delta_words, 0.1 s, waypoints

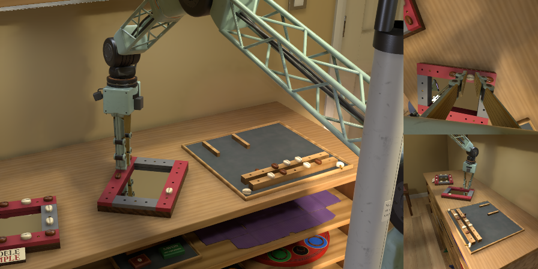R -235 842 1573, -2 99 -12, 18 12 98, 25. Camera 1681, 0 43 90, 100 -1 0

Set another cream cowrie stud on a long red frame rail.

R right 1 down 1 tipaway 1 open 10
